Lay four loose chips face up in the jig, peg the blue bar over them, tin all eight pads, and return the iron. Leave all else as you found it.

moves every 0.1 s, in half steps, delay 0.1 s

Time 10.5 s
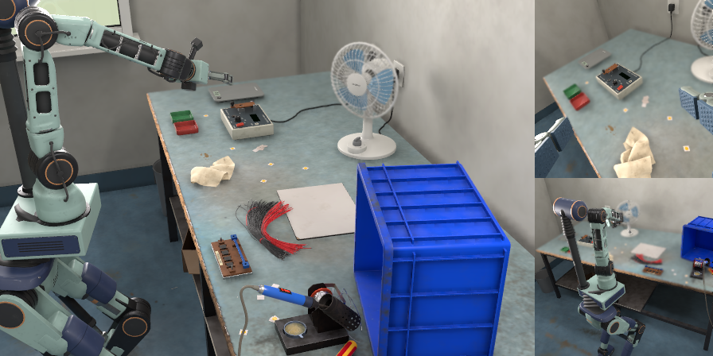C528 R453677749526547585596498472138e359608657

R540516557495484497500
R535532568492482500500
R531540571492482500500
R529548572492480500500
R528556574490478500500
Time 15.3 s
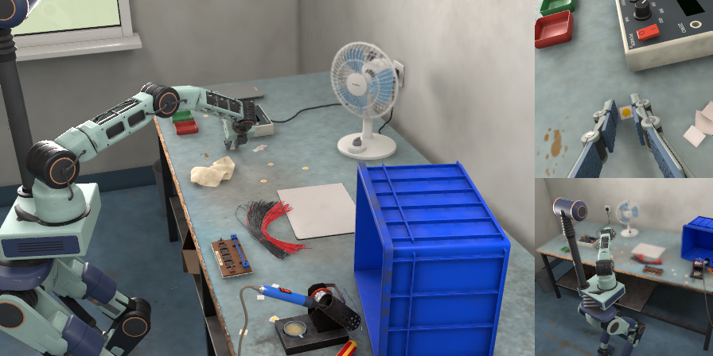C528 R462763817478569569595499531017e418679716

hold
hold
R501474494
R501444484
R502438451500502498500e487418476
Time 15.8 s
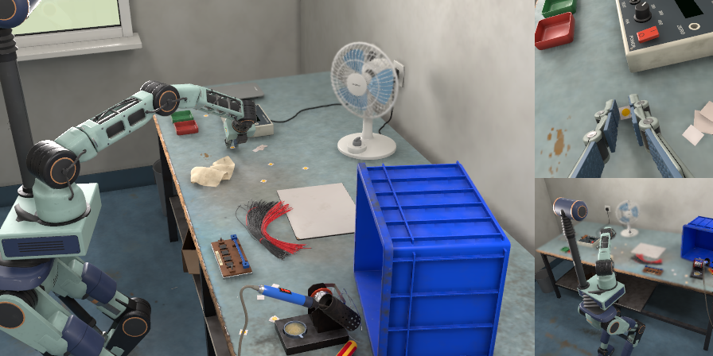C528 R462758816478569569595499531018e417673714

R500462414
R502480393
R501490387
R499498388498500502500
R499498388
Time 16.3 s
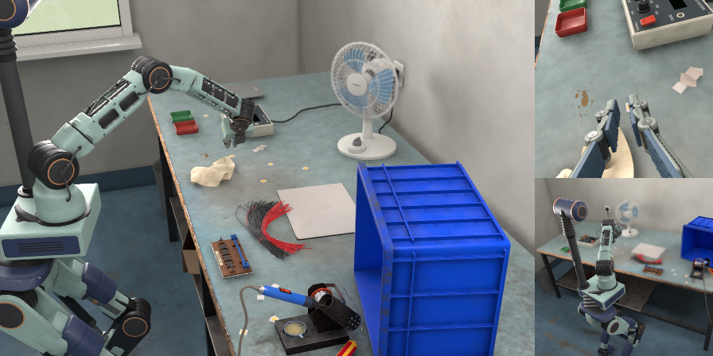C528 R462752789480569569596499529015e417652700

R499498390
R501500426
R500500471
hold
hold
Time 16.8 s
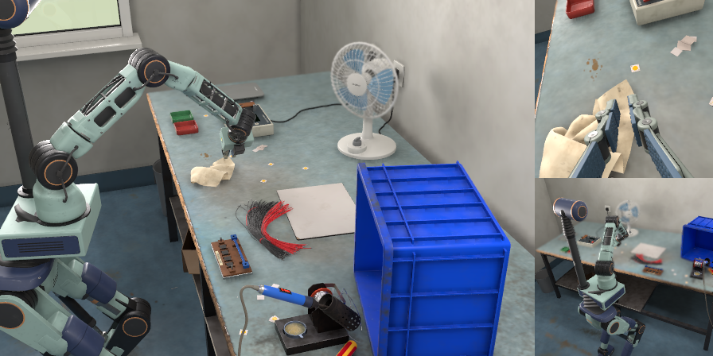C528 R462751773479569569596499529015e417646692

R501498504500500500529
R503488526500502500500
R506482550500504500500
R510498567500506500500
R511518573500506500500
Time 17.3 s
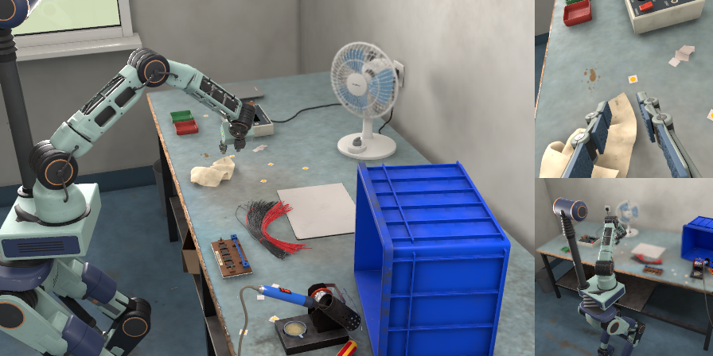C528 R463749780481570569596500528044e417647694

R510526557500506500500
R505522536
R503512516
hold
hold
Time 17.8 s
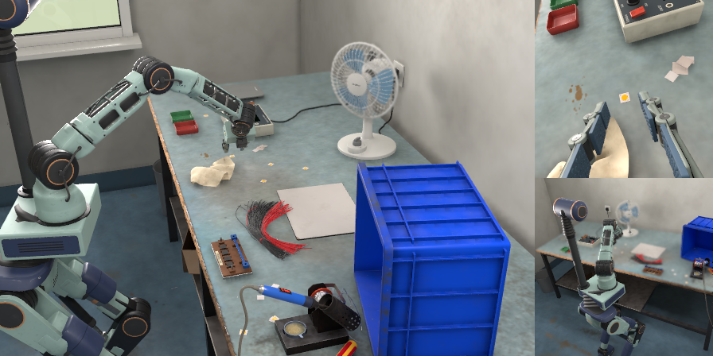C528 R465754791483570570597500525044e418655701

hold
R493516524500502500479
R487530546
R484534550
R489526537
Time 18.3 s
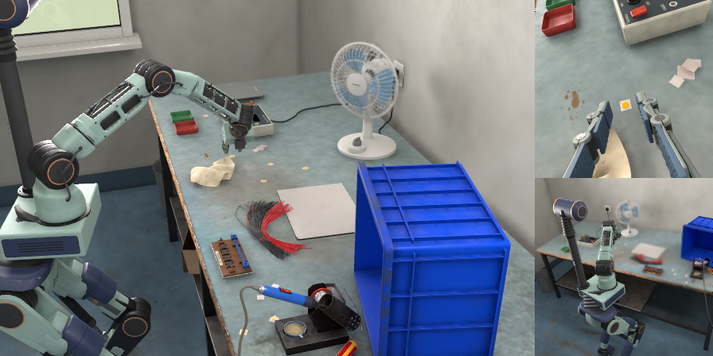C528 R463758798483570570597500524031e418658704

R496522519502502500500
R498520509
R500516500
R500510500
R500506500500500500500
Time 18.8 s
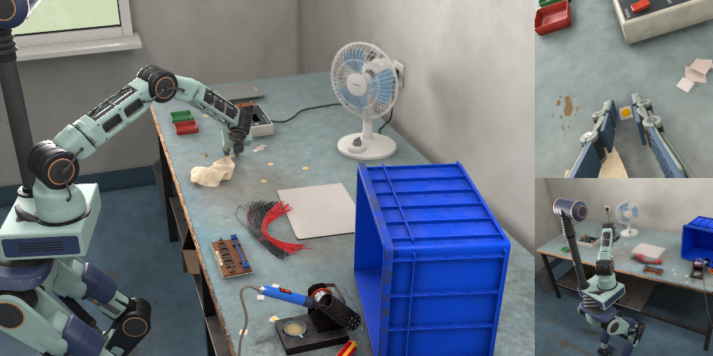C528 R462763801483569570597500523023e419663707

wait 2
R500504500
R500504500500500500490
R500504500500500500490
R500504500498500500490
hold
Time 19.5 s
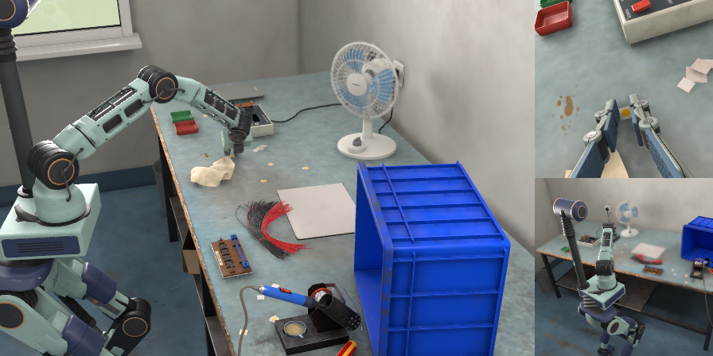C528 R462763801483569570597500523017e419664707

hold
hold
R502502500500500500508
hold
R502500500
R500498500
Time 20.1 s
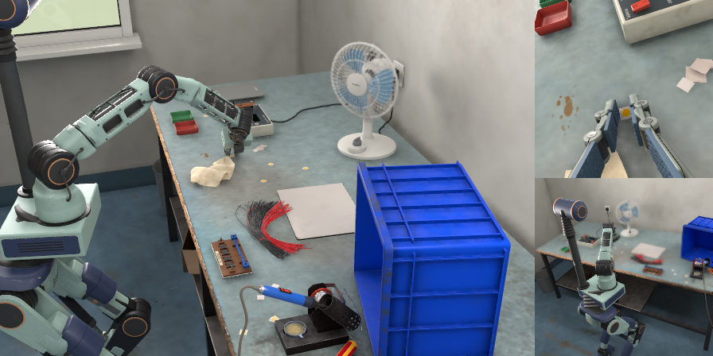C528 R462763801483569570597500523017e419664707

R500492500
R500486500
R500482500
R498482500
hold
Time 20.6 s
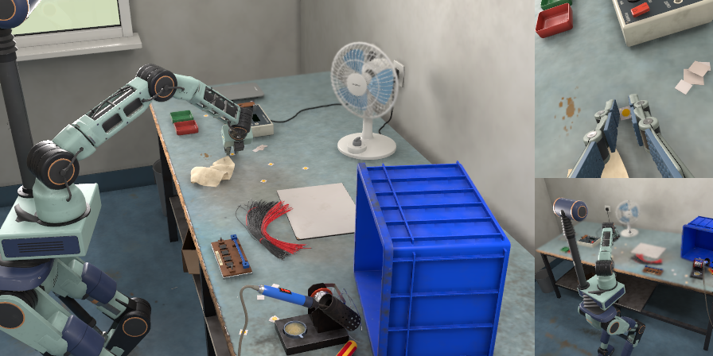C528 R462760801483569570597500523017e418661706

R500498500
R500500500
hold
R500496498
R500474488
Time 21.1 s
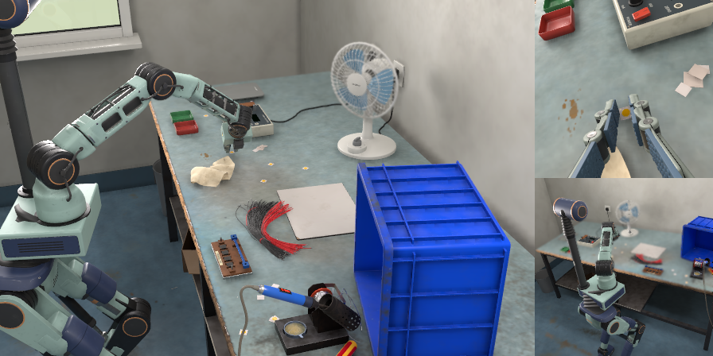C528 R462760801483569570597500523017e418661706

R500454469
R501458436
R501480408e497450456
R502492393500498500500
R502496391
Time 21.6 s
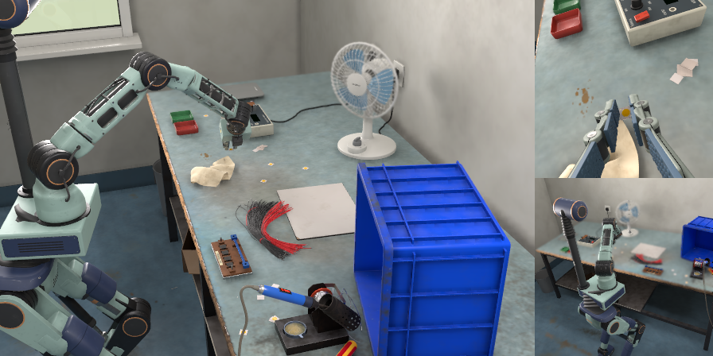C528 R462752789484569570597500523017e416650699

R500498394
R500500394
R500500394
R502498391
R502498391498498500500
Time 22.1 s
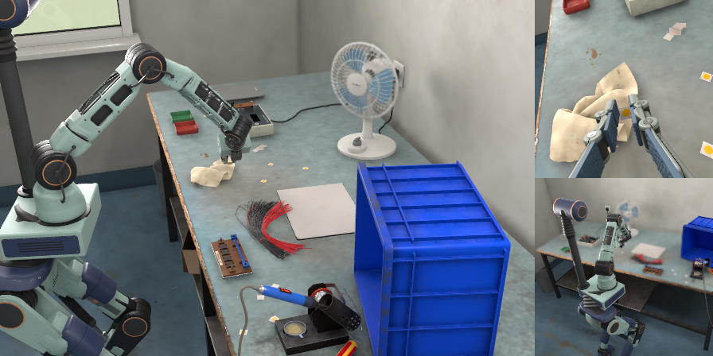C528 R462751759484569571597499523017e417641684

R502498391
R500498394e498486462
R500498394e500490463
R502498391e502492461
R502500391
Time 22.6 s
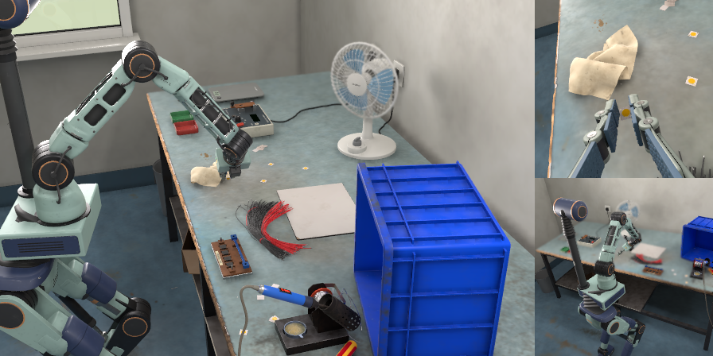C528 R462750730483569570597499524017e416635671

R502498393500498500500
R502498393
R500498394
R500498392
R500498394498498500500
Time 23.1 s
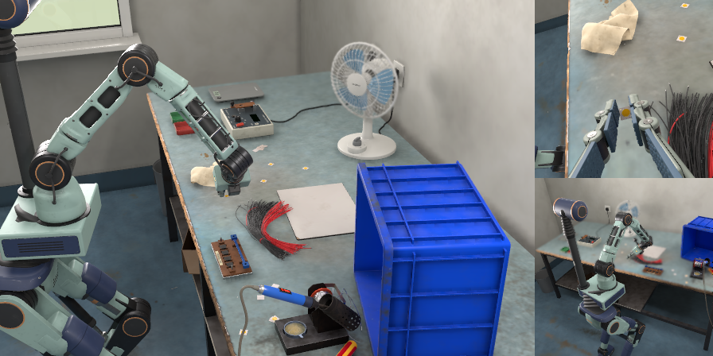C528 R462749698483569570597499524017e417634657

R502498391
R500498394
R500498392
R502498393
R501500396
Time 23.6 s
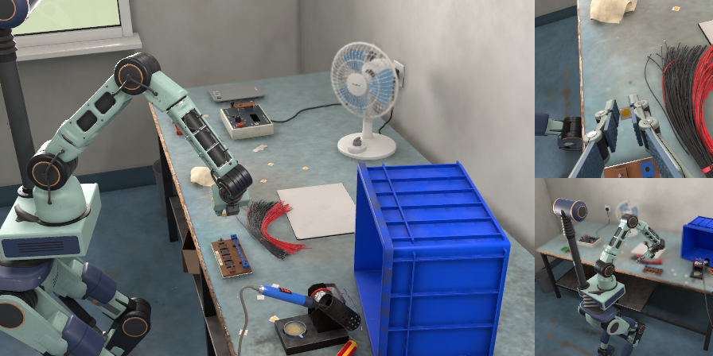C528 R462748672483570570597499525017e418636647

R499508408500498500500e517526466
R501516424
R501526455
R500532480
R502522498
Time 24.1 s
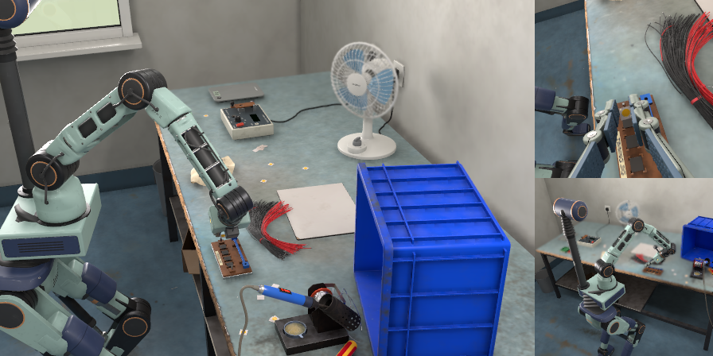C528 R462751649482569570597499526017e422643638

hold
hold
hold
R496512501
R494522501500502500500
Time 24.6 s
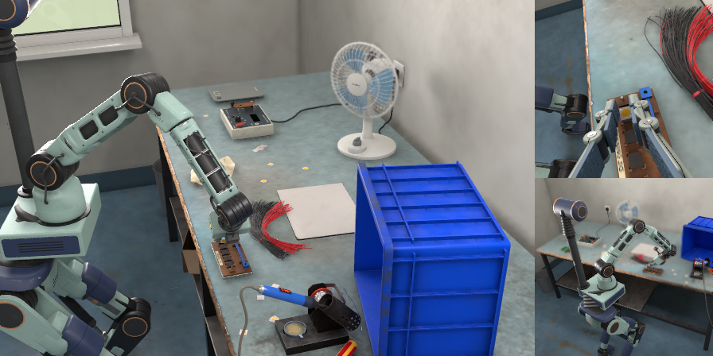C528 R462754649482570570597499526017e424644637

R496520501
R500512500
R500508500
R500506500
hold
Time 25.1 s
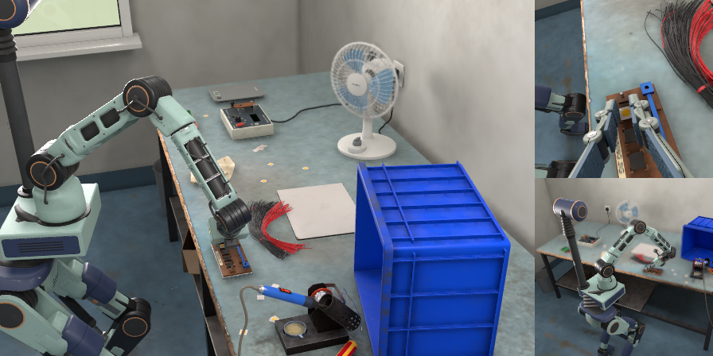C528 R461758649483569570597499525017e425646637

hold
R500502500500500500510
R500502500500500500507
hold
hold
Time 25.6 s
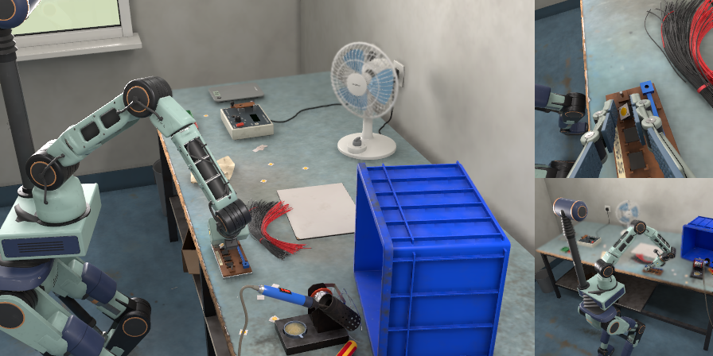C528 R461759649483569570597499525024e425646636

hold
hold
R500486500
R500472502500500500520
R503458516500502500500
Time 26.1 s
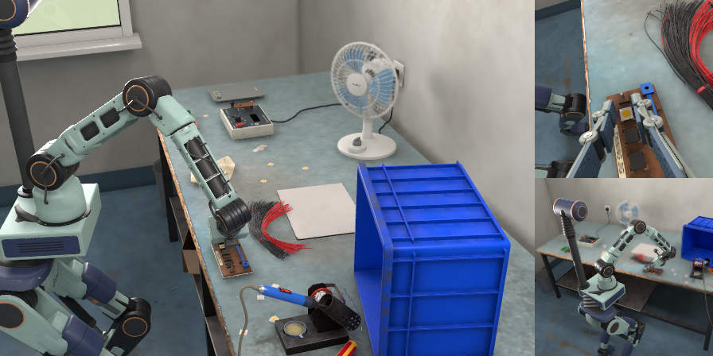C528 R461757649483569570597499525024e424646637

R507454535500506502500
R514470569500512500500
R522492596500516500500
R524504607500518502500
R524506607500520500500
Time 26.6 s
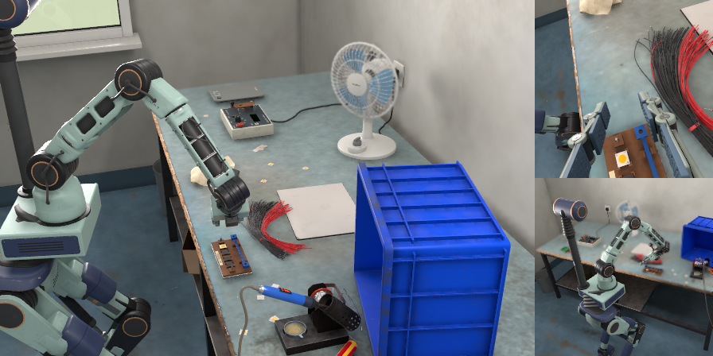C528 R466750669490570571599500513044e419637646

R524504607500520500500
R524504607500520500500
R525504609502520500500
R522504606500520498500
R524504605500520498500e490492549
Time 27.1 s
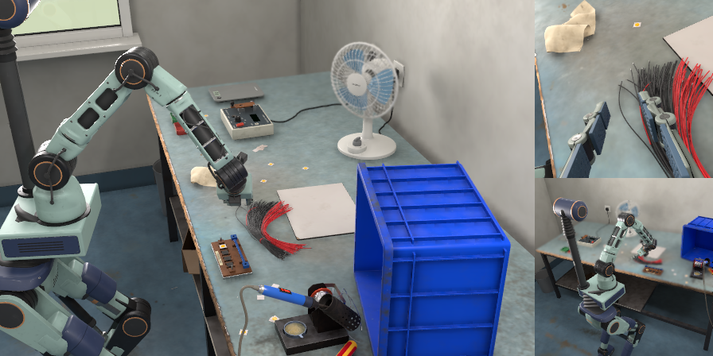C528 R472751695502569572600500497044e417634655

R522504608500520500500
R525504609500520500500
R524504607502520500500
R524504607502520498500
R524504607500520498500
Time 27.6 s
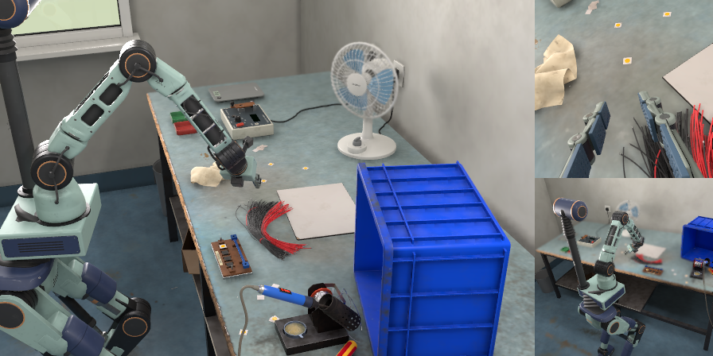C528 R479753727516570570597500477044e415634670

R525504609500522500500
R524504607500522500500
R524504607500520498500
R525504609500520498500e498522558
R526504605502520498500e498526560
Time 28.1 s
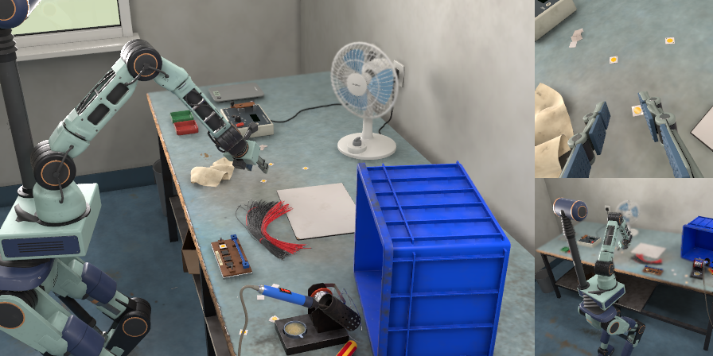C528 R485754754527570566592500461044e415637680

R523502599502518498500
R518502576500514500500
R515500550500510500500
R509498525
hold
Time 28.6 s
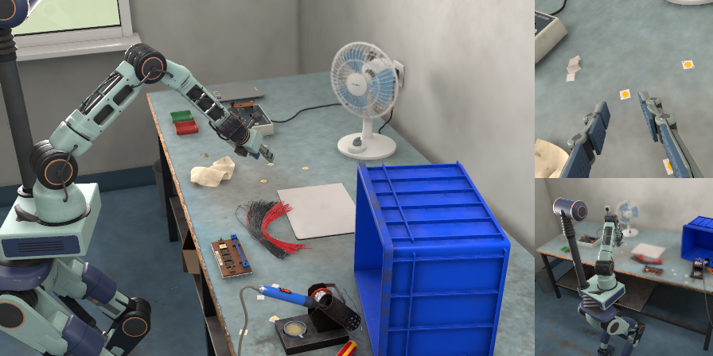C528 R490755774536570562586501449044e415644693

hold
hold
R515514521502500498479
R527526539
R525530544
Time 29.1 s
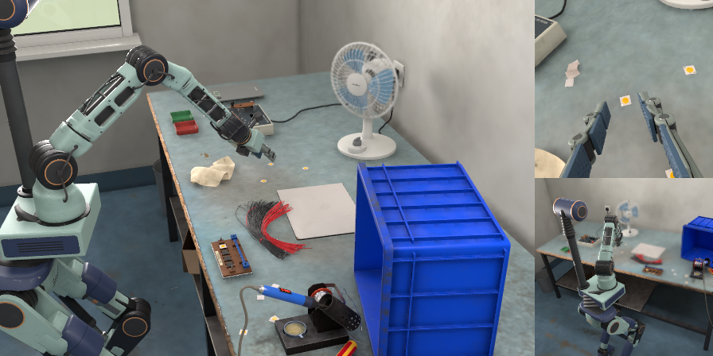C528 R493758779536569562586500450034e417649696

R521520532
R512518518
R505520505
R502514500
R502510500
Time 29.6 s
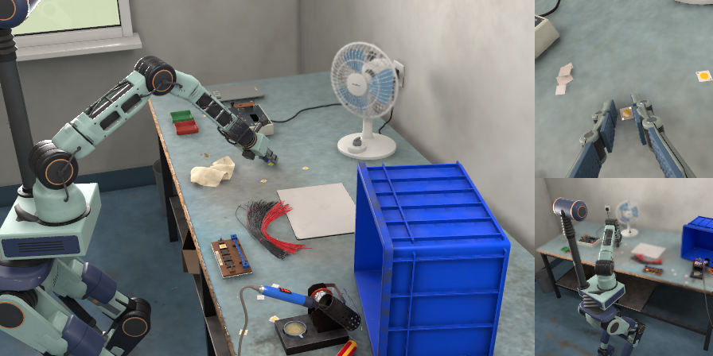C528 R495763783536569562586500449023e420654698

hold
hold
R500504500
R500504500500500500490
R500504500500500500490
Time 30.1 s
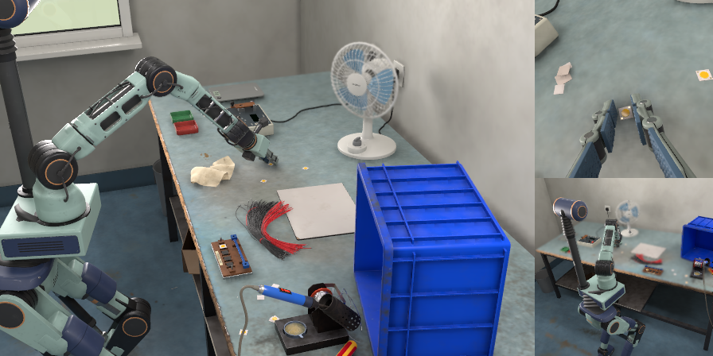C528 R495763783537569562586500449023e420655698

R500504500500500500494
hold
hold
hold
R499474496
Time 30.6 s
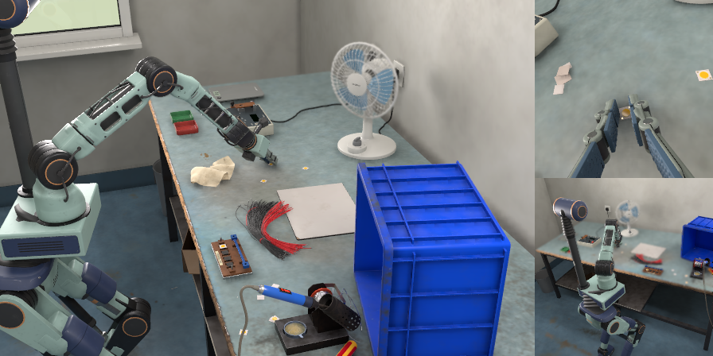C528 R496764783537569562586500449017e420655698

R495448487498498500500
R489440457500492500500
R484458424500488500500e484448454
R482478404500486500500
R477490399500484500500
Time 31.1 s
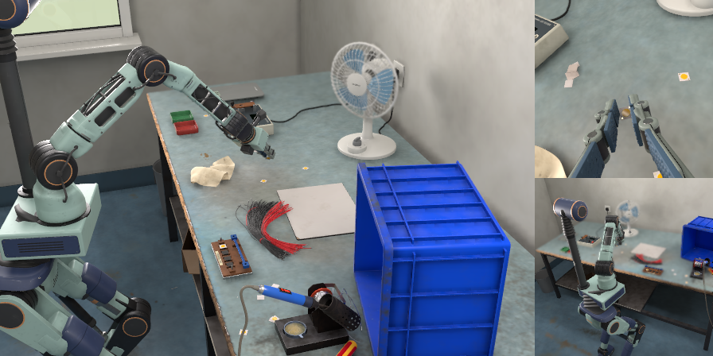C528 R492752769533569565590499456017e416643689

R478498396498482500500
R478500394498482500500
R477500399500482502500
R478498396500482502500
R478498394498482500500
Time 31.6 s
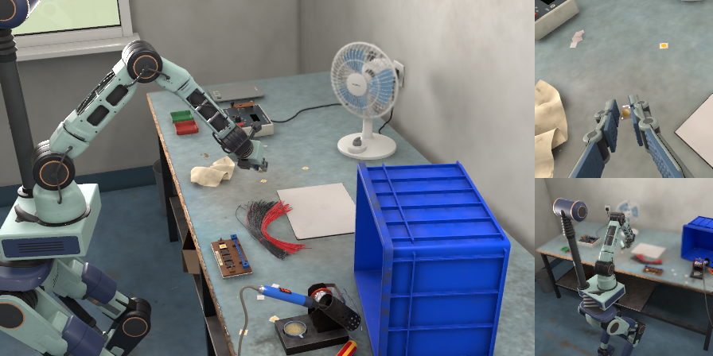C528 R486751741522569569595499470017e416636674

R476498397498482500500
R478498394500482502500
R478498396500482502500
R478500394498482500500e505498464
R478498396498482500500e505500466
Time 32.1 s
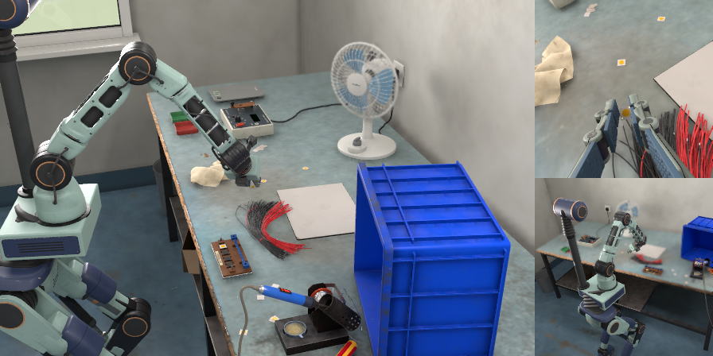C528 R480750716512569571599499484017e416634663

R478498396500482500500e506504462
R478498394500482502500
R478498394500482502500
R478498396500482500500
R478498396498482500500
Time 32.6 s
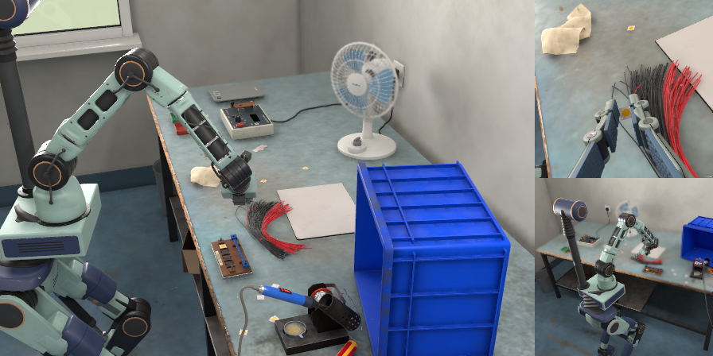C528 R474749685500569572600499501017e417635651

R477498399498482500500
R478498396500482500500
R478498396500482502500
R479498398500484502500
R478500403500484500500
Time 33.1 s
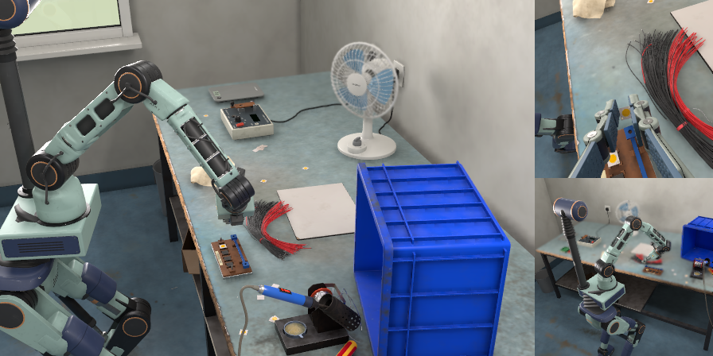C528 R467748657488569571598499517017e420640639

R482506414498486500500
R486516431498488500500
R491526459
R496532482500496500500
R499522496
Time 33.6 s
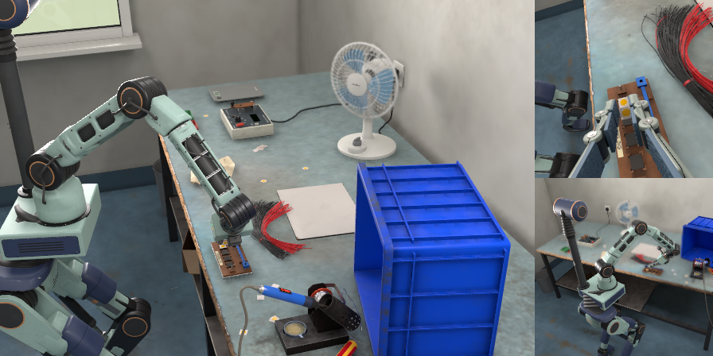C528 R464752642482569570597499526017e422645632

hold
hold
R498512502500502500500
R498524502
R498522502
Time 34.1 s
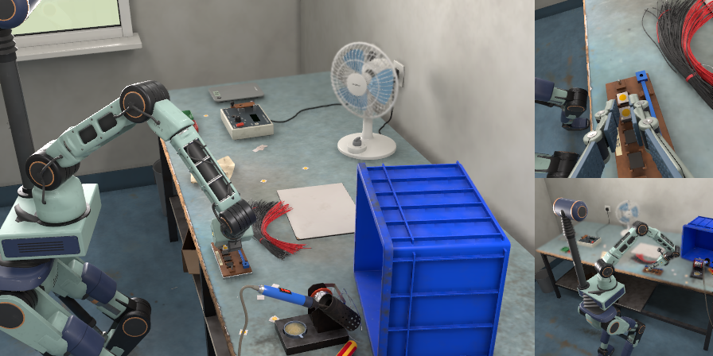C528 R464756642482569570597499526017e424647631

R500512500
R500508500
hold
R500504500
hold
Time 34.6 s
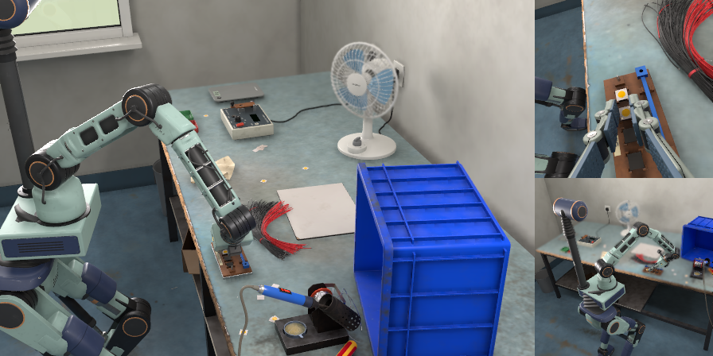C528 R464758642482569570597499526017e425649630

hold
R500502500498500500507
hold
hold
hold
